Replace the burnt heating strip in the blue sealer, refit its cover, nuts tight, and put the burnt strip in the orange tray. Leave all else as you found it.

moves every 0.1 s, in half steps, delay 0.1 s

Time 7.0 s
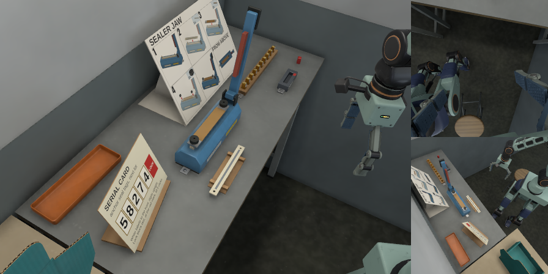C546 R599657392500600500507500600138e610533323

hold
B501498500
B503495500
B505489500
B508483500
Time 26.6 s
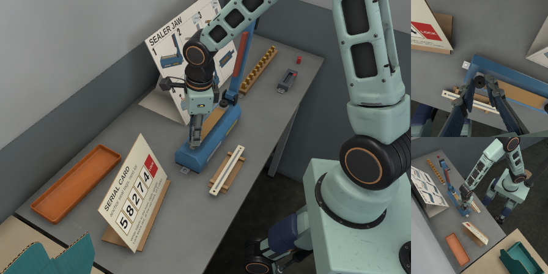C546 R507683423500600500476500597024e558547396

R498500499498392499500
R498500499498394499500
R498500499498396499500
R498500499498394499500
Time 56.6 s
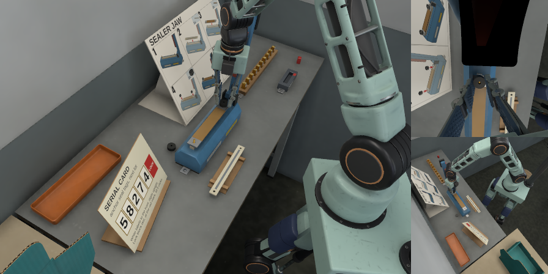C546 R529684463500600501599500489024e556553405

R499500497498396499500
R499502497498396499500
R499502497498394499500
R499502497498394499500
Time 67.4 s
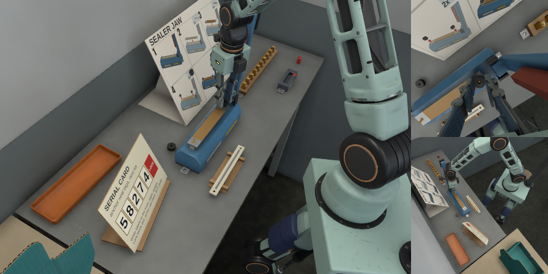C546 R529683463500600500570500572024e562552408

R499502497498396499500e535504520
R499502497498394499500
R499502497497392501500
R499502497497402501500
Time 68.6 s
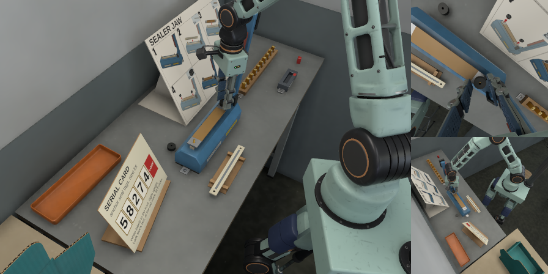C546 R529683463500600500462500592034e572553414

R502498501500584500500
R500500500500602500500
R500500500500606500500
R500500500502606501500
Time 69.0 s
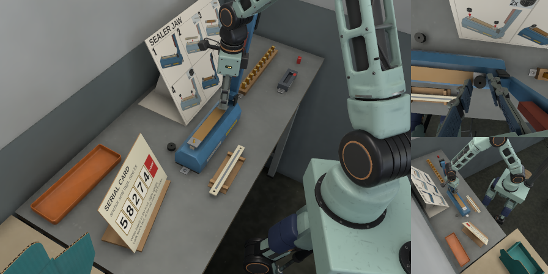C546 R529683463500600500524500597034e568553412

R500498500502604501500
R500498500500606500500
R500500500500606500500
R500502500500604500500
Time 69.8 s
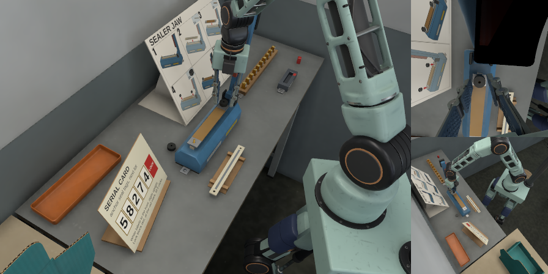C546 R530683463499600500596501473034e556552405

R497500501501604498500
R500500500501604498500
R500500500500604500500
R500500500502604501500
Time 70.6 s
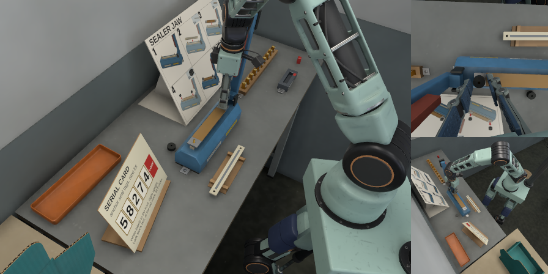C546 R529683463500600500469500405034e542556397

R500500500501598498483
R498500499501558498500
R500500500500512500500
R500500500500458500500
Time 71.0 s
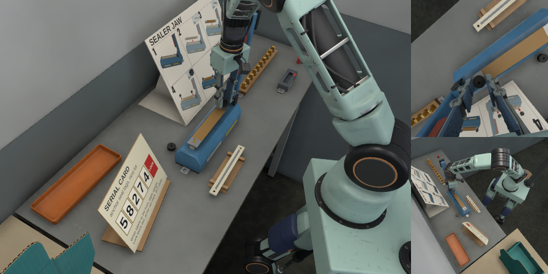C546 R529683463500600500423500436025e536559394

R498500499500414500500
R498500499500396500500
R498500499497392501500
R498500499497394501490
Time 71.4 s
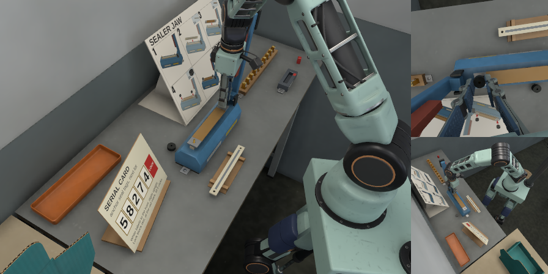C546 R529683463500600500474501403025e541557396

R498500499497392501500
R498500499497394501500
R499500497497396501500
R499500497497396501500
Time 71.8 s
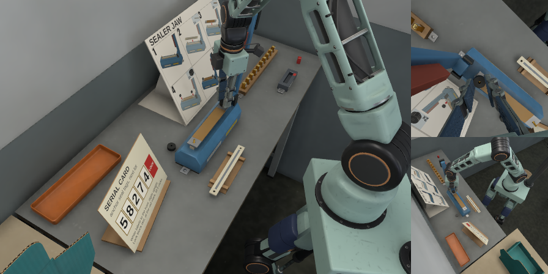C546 R529683463501600501553500415024e547554400

R499500497497396501500
R498500499497394498500
R498502499497394498500
R499500497498394499500e536498521
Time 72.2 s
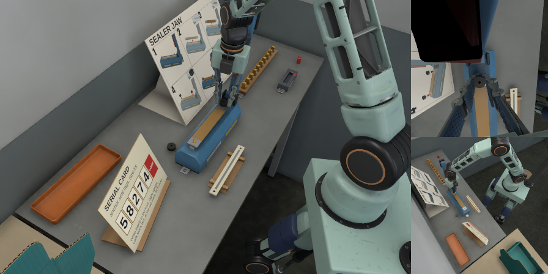C546 R529683463500600501598500479024e554552403

R499500497497394501500
R499500497497394501500
R499502497498396499500
R499502497498394499500
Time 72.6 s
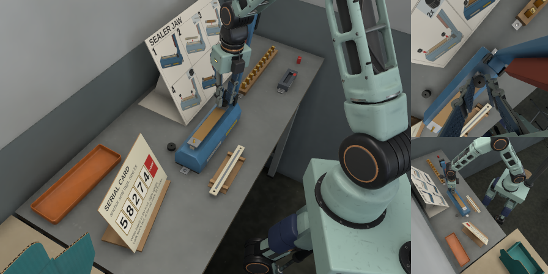C546 R529683463500600501583500555024e561552407

R498502499498392499500
R499502497498396499500
R499502497498394499500
R499502497498394499500
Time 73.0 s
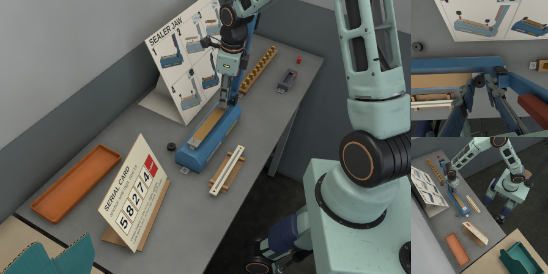C546 R529683463500600501518499598024e567552411

R498502499498402499500
R498502499497440501500
hold
hold
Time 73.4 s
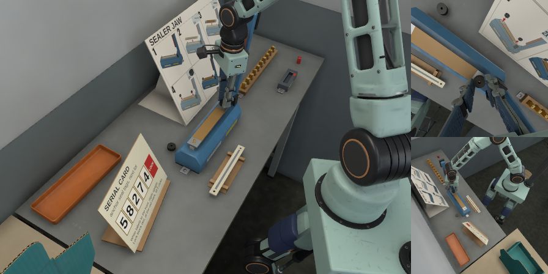C546 R529683463500600501461500592024e572553414

hold
R498502499500502500510
R498502499500510500500
R498502499497546501500
R498502499499586502500
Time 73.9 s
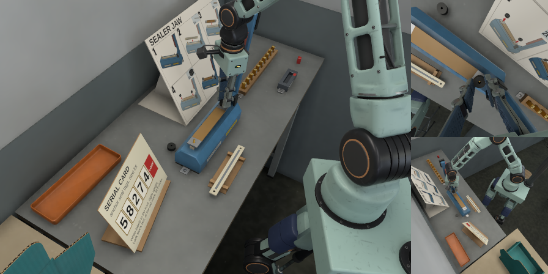C546 R529683463500600501463499593024e572553413

R499502497500604500500
R501500498500606500500
R501498503500606500500e479498488
R502498501502606501500
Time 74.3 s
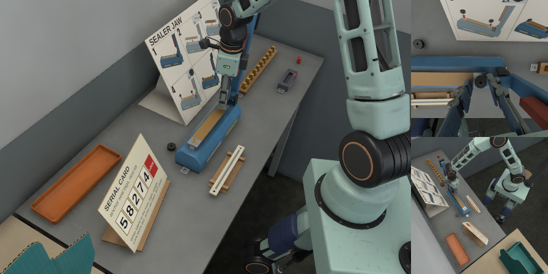C546 R529683463500600500533500595035e566552410

R500500500502606501500
R500500500500606500500
R500500500500604500500
R500500500500604500500
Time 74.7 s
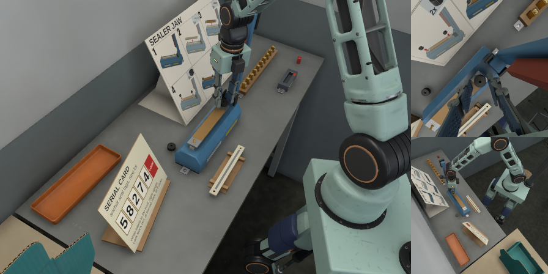C546 R529683463500600500591500541035e560552407

R500500500500606500500
R502500501502606501500
R500500500502604501500
R500500500500606500500
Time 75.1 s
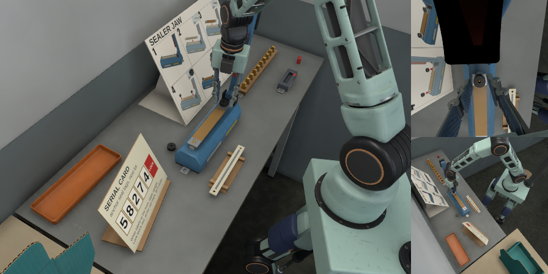C546 R529683463500600500593500464035e554553403

R500500500500604500500
R500500500501606498500
R500500500501606498500
R500500500502604501500e475508488
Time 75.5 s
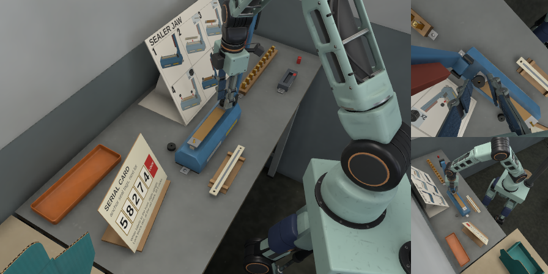C546 R529683463500600500537500407034e547554400

R500500500502606501500
R500500500500604500500
R498500499500604500500
R500500500500596500483
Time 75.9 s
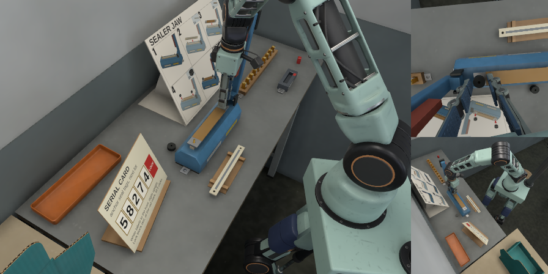C546 R529683463500600500459500409034e541557396

R500500500500560500500
R500500500501514498500
R498500499500458500500
R498500499500414500500
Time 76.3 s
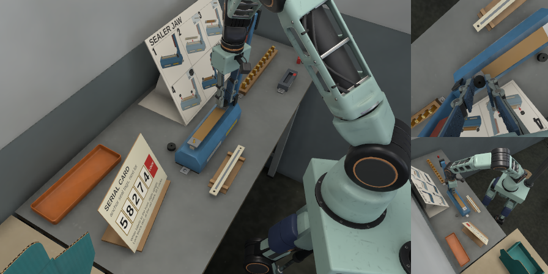C546 R530683463500600500424500435025e536559394

R498500499500396500500
R498500499498392499490
R498500499498392499500
R498500499497394501500
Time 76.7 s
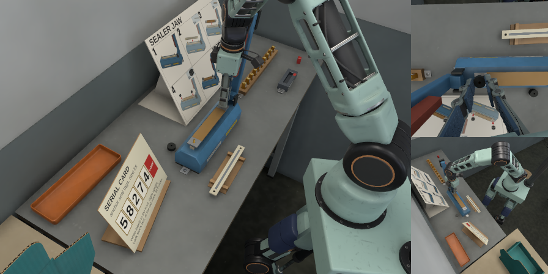C546 R530683463501600500485500401024e542556397

R498500499497394501500
R498500499497394501500
R498502499497394501500e540492523
R499502497497394501500
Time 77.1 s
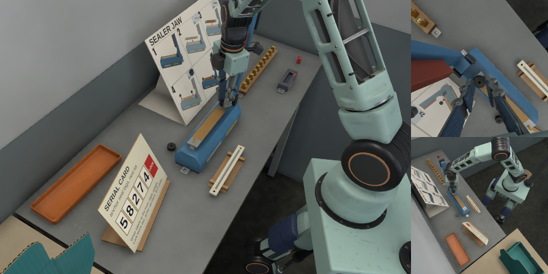C546 R530683463500600501560501420024e549554400

R499502497496394500500
R499502497497392498500
R499502497498392499500
R499502497498394499500
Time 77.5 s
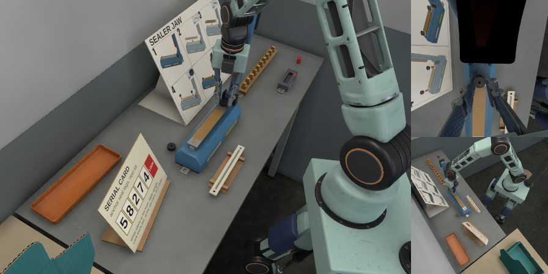C546 R529682463500600501599500488024e556552404

R499502497497396498500
R499502497497396498500
R499502497498396499500
R499502497498394499500
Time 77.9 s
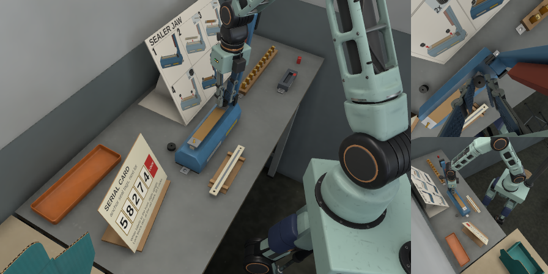C546 R529682463500600500577500563024e562552408

R499502497498394499500
R499502497498394499500
R501502498498394499500
R501502498498404499500
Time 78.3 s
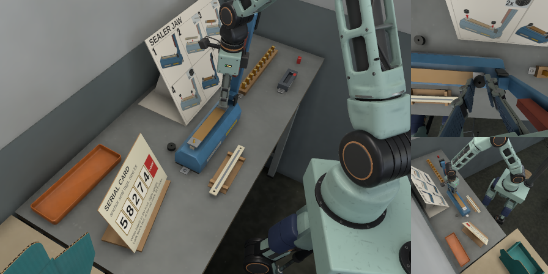C546 R529682463500600500507500600024e568552411

R501502498498440499500e524506514
hold
hold
hold
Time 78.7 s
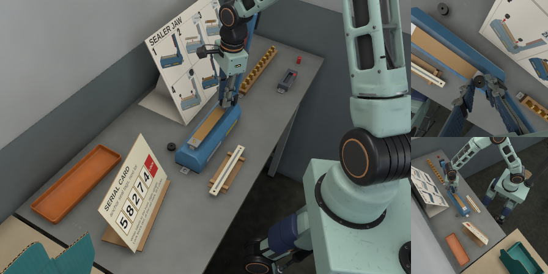C546 R529682463500600501461500592024e573553414

R500502500499500502510
R500502500499508502500
R500502500500546500500
R500500500500584500500
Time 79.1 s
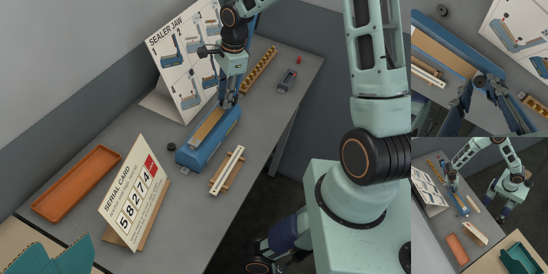C546 R530683463500600500468500595034e573553414

R500498500500602500500
R500498500500606500500
R499498502500606500500
R499500502500608500500
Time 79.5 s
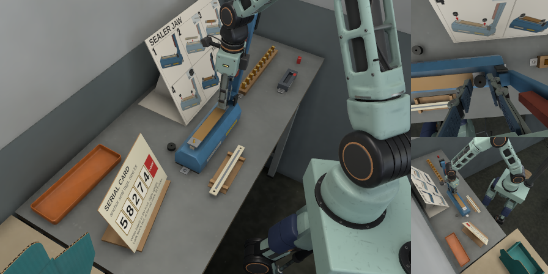C546 R529683463500600500543500590034e567552411

R500500500500604500500
R501500498500604500500
R500500500503604499500
R500500500503604499500
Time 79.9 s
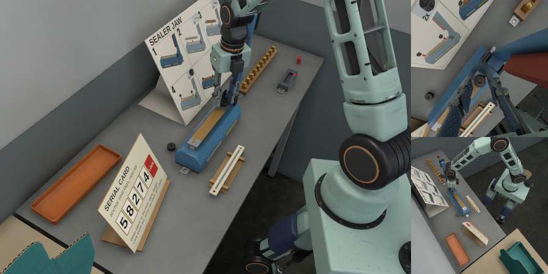C546 R529682463500600500595500532034e560552407

R500500500500604500500
R500500500500604500500
R500500500500606500500
R500500500502606501500
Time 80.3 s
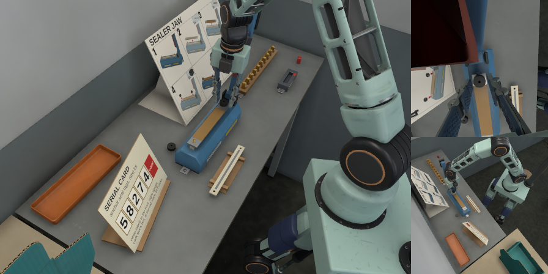C546 R529683463500600500589500454034e554553403

R500500500502606501500e475504488
R500502500500606500500
R500502500500604500500
R500500500501604498500
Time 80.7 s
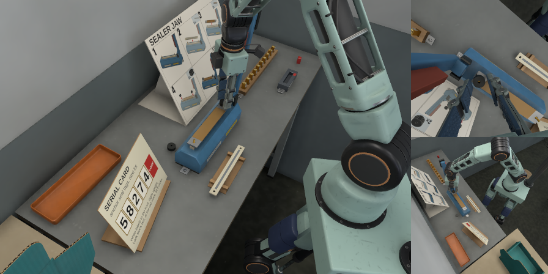C546 R529683463500600500528500404034e547554400

R500500500501604498500
R500500500502602501500
R500500500502604501500
R500500500500598500484
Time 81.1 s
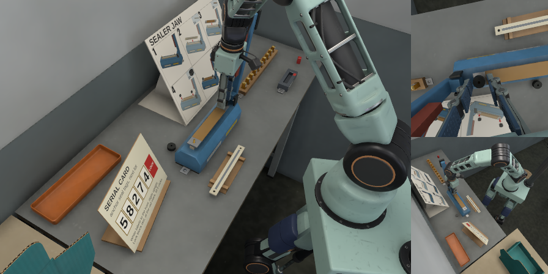C546 R529683463500600500451500413034e540557396

R500500500500562500500
R500500500500512500500
R501500498500458500500
R499500497500416500500e531484514
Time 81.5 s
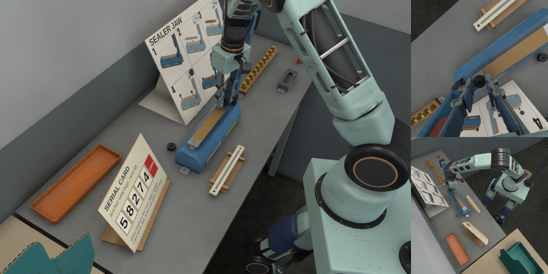C546 R529683463500600500427500432025e536559394

R499500497498400499500
R499500497498394499500
R499500497498394499490
R501500498497396501500
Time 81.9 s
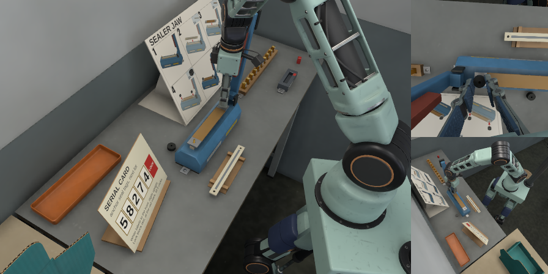C546 R529683463500600500492500400025e542556397

R501502498497396501500
R499502497497398501500
R499502497498398499500
R498502499498398499500
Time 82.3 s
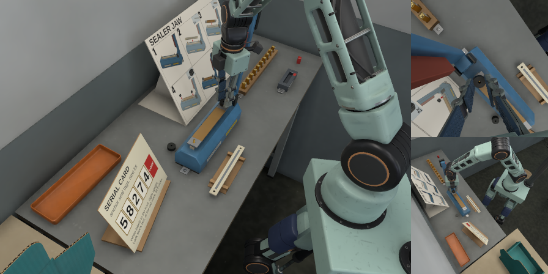C546 R529683463500600501565501424025e549554400

R500502500497398498500
R500502500497400498500
R498502499498398499500
R498502499498396499500e534498522
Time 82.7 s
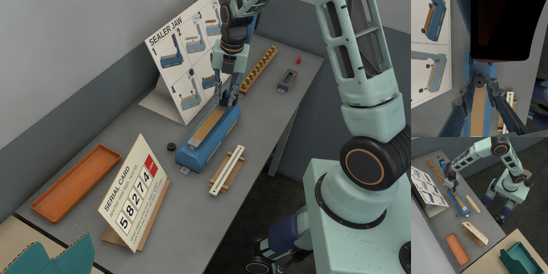C546 R529682463500600501600500492025e555552404

R498502499498400499500
R500502500497398501500
R500502500497400501500
R500502500498404499500
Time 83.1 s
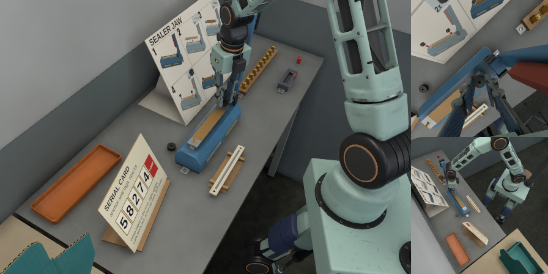C546 R529682463500600500577500564025e562552408

R498498499500442500500
R498496499500480500500
hold
R500498500
